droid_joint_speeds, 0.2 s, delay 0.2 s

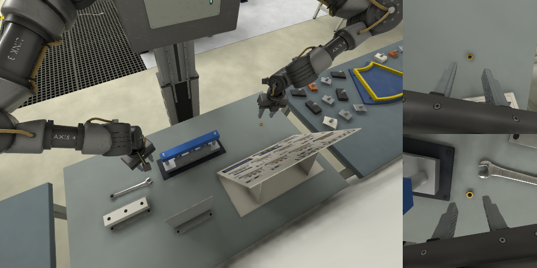R joints 69 40 -123 117 -54 -34 -47, 323 -275 58, 0 0 -100, 47 -88 0, 42. L joints 69 45 -121 123 -56 -37 143, 299 297 78, 0 0 -100, 32 95 0, 42. Torso joints 923. Base. Camera 675 -163 741, -50 19 -85, 37 93 -1

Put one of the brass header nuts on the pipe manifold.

[-0.13, -0.03, 0.00, -0.20, 0.16, 0.01, -0.19, 0.62, 0.00, 0.00, 0.00, 0.00, 0.00, 0.00, 0.00, 0.62, 0.000, 0.000, 0.000, 0.00]
